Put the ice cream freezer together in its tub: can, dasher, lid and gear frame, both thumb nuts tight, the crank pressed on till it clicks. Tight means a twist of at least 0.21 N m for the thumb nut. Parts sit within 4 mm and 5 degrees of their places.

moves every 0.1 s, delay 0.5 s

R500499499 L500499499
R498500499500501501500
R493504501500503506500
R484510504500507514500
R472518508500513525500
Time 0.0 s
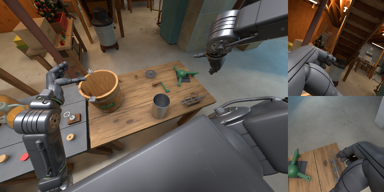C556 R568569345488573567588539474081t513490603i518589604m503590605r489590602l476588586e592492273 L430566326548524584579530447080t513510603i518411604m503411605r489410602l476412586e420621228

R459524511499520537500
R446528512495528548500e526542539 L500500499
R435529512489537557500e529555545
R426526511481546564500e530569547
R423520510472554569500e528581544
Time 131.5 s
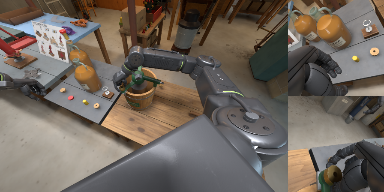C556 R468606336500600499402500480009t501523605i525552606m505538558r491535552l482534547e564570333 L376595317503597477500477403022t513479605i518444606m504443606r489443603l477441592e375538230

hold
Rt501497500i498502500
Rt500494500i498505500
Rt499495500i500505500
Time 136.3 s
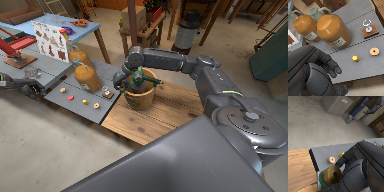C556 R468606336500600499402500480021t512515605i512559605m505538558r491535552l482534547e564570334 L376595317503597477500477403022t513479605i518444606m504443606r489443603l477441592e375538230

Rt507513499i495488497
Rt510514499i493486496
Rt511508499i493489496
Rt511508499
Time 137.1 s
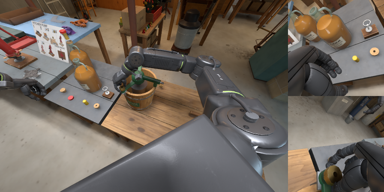C556 R468606336500600499402500480008t499524605i527551605m505538558r491535552l482534547e564570333 L376595317503597477500477403022t513479605i518444606m504443606r489443603l477441592e375538230

Rt511512497
Rt510513497i496488496
Rt509513497
Rt503498500i497502500
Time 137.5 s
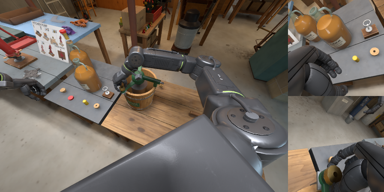C556 R468606336500600499402500480012t503521605i522553606m505538558r491535552l482534547e564571333 L376595317503597477500477403022t513479605i518444606m504443606r489443603l477441592e375538230

Rt502495500i499505500
Rt500495500i500505500
Rt496497500i505503500
Rt490501500i511499500
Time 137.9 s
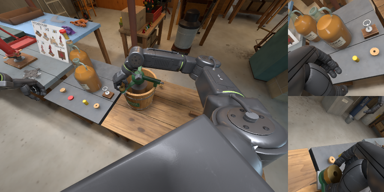C556 R468607336500600499402500480015t510519605i514555605m505538558r491535552l482534547e564570333 L376595317503597477500477403022t513479605i518444606m504443606r489443603l477441592e375538230

Rt486505500i513495500
Rt488507500i511494500
Rt496509499i504492499
Rt505512500i497489498
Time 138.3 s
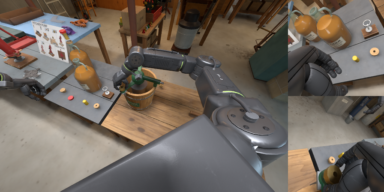C556 R468606336500600499402500480022t512514605i513560605m506538558r491535552l482534547e564570334 L376595317503597477500477403022t513479605i518444606m504443606r489443603l477441592e375538230

Rt510514499i493486496
Rt511508500i492488497
Ri493489496
Rt511507499i493489496
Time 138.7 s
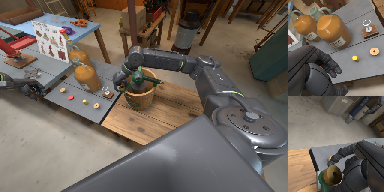C556 R468606336500600499402500480015t497519605i528555606m505538558r491535552l482534547e564570333 L376595317503597477500477403022t513479605i518444606m504443606r489443603l477441592e375538230

Rt511508498i494489495
Rt511509498i493489496
Rt512509497
Rt512510497i494488495
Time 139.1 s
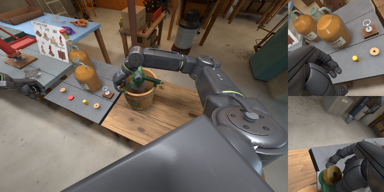C556 R468606336500600499402500480008t500524605i525552606m505538558r491535552l482534547e564570333 L376595317503597477500477403022t513479605i518444606m504443606r489443603l477441592e375538230

Rt511511497i495488496
hold
Rt504498500i497501500
Rt503495500i499504500
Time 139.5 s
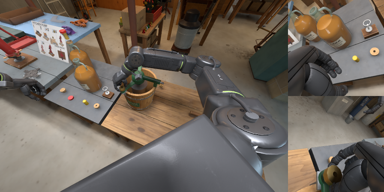C556 R468607336500600499402500480012t504522605i520554606m505538558r491535552l482534547e564570333 L376595317503597477500477403022t513479605i518444606m504443606r489443603l477441592e375538230

Rt502494500i500505500
Rt499496500i503504500
Rt492500500i508501500
Rt487504500i513496500
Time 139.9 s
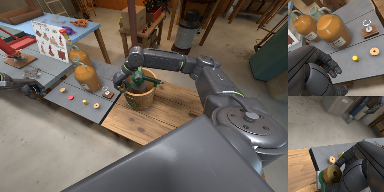C556 R468607336500600499402500480014t510520604i513555605m505538558r491535552l482534547e564571333 L377595317503597477500477403022t513479605i518444606m504443606r489443603l477441592e375538229

Rt486507500i513494500
Rt492508500i507493499
Rt501510500i499490498
Rt508513499i493487497
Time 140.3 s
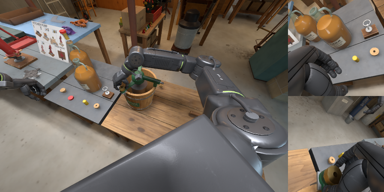C556 R468606336500600499402500480023t511514604i514560606m505538558r491535552l482534547e564570334 L376595317503597477500477403022t513479605i518444606m504443606r489443603l477441592e375538230

Rt510513499i492486496
Rt511508500i493489497
hold
Rt511508499i493489496
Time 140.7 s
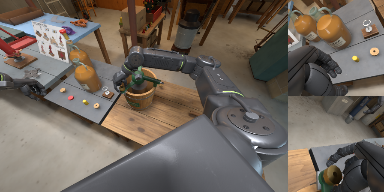C556 R468606336500600499402500480012t496521605i528554605m505538558r491535552l482534547e564570333 L376595317503597477500477403022t513479605i518444606m504443606r489443603l477441592e375538230

Rt511509498i493488495
Rt512509497i493488495
Ri494488495
Rt511512497i495488496
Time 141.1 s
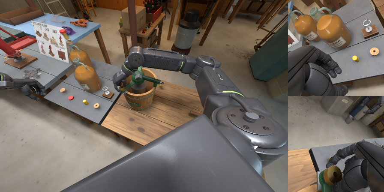C556 R468606336500600499402500480009t500524605i525553606m505538558r491535552l482534547e564570333 L376595317503597477500477403022t513479605i518444606m504443606r489443603l477441592e375538230

Ri496488496
hold
Rt502497500i498502500
Rt501495500i500505500
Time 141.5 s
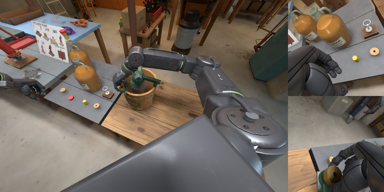C556 R468606336500600499402500480014t506520605i519554606m505538558r491535552l482534547e564571333 L376595317503597477500477403022t513479605i518444606m504443606r489443603l477441592e375538230

Rt499495500i501505500
Rt494498500i506502500
Rt488502500i511498500
Rt486505500i514494500
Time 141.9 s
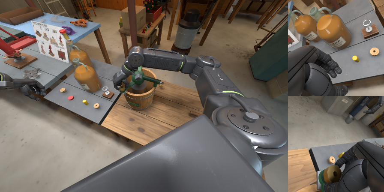C556 R468607336500600499402500480015t512519605i512555605m505538558r491535552l482534547e564571333 L376595317503597477500477403022t513479605i518444606m504443606r489443603l477441592e375538230

Rt490507500i510493500
Rt498509499i502492499
Rt506513499i495489497
Rt509514499i492486496
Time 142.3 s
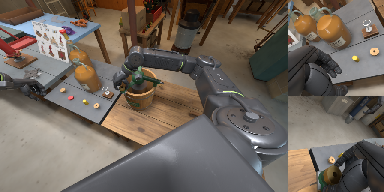C556 R468606336500600499402500480022t509514605i516560606m505538558r491535552l482534547e564570334 L376595317503597477500477403022t513479605i518444606m504443606r489443603l477441592e375538230

Rt511508500i493489497
hold
Rt511508499i494489496
Rt511509498i494489495
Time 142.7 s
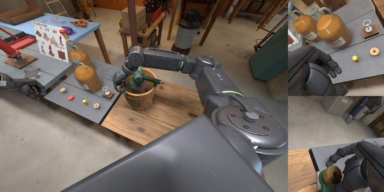C556 R468606336500600499402500480010t498523605i527552605m505538558r491535552l482534547e564570334 L376595317503597477500477403022t513479605i518444606m504443606r489443603l477441592e375538230

Rt511509497i493489495
Rt511510497i493489495
Rt511511497i494489496
Rt510512497i496488496
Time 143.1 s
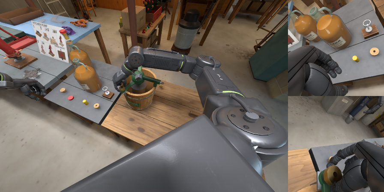C556 R468606336500600499402500480010t501523605i525552606m505538558r491535552l482534547e564570333 L376595317503597477500477403022t513479605i518444606m504443606r489443603l477441592e375538230

Rt509513497
Rt503499500i497501500
Rt501496500i498505500
Rt500495500i499505500
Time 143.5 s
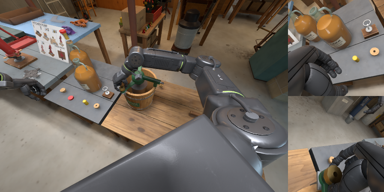C556 R468607336500600499402500480014t507520605i518554605m505538558r491535552l482534547e564571333 L376595317503597477500477403022t513479605i518444606m504443606r489443603l477441592e375538230

R501499499t497497500i504503500
Rt491500500i510500500
Rt486504500i513496500
Rt487507500i512494500
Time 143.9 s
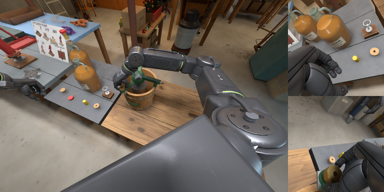C556 R468607336500600499402500480017t512517605i513556605m505538558r491535552l482534547e564570333 L376595317503597477500477403022t513479605i518444606m504443606r489443603l477441592e375538230

Rt494508500i505492500
Rt503511499i498489498
Rt509514499i493487496
Rt512509499i493488496
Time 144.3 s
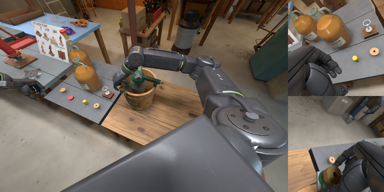C556 R468606336500600499402500480022t506514605i520560606m505538558r491535552l482534547e564570334 L376595317503597477500477403022t513479605i518444606m504443606r489443603l477441592e375538230

hold
Ri494489496
Rt511508499i493489496
Rt511509498i492490496
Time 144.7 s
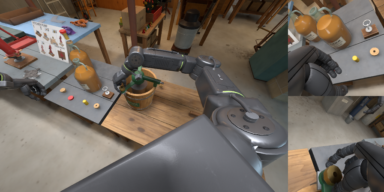C556 R468606336500600499402500480008t498524605i527552605m505538558r491535552l482534547e564571334 L376595317503597477500477403022t513479605i518444606m504443606r489443603l477441592e375538230

Rt512510498
Rt512511497i494489495
Ri495488496
Rt510513497
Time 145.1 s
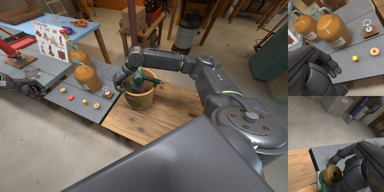C556 R468607336500600499402500480009t501523605i525552605m505538558r491535552l482534547e564571333 L376595317503597477500477403022t513479605i518444606m504443606r489443603l477441592e375538230

Rt504499500i496501500
Rt503497500i498503500
Rt502495500i499505500
Rt500496500i502504500
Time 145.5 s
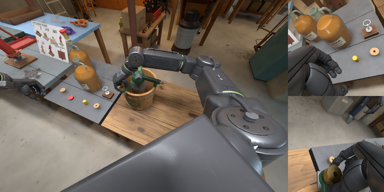C556 R468607336500600499402500480014t507519605i517555605m505538558r491535552l482534547e564571333 L376595317503597477500477403022t513479605i518444606m504443606r489443603l477441592e375538230

Rt494499500i507501500
Rt488503500i512497500
Rt486506500i513494500
Rt491507499i509493499
